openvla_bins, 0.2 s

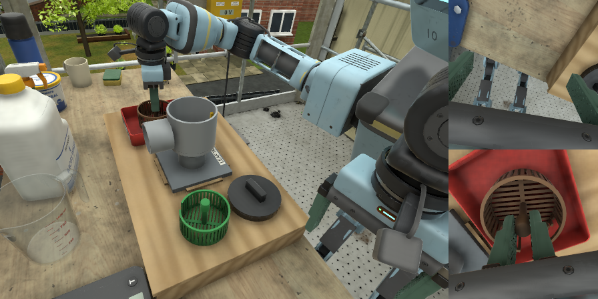R -189 -123 711, -9 76 64, -25 -64 73, 17. L 162 132 324, -8 76 64, -64 -54 55, 110. Base. Camera 530, 8 -76 -65

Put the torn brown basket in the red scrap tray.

127 133 132 128 128 128 0 128 128 128 128 128 128 255 128 128 128
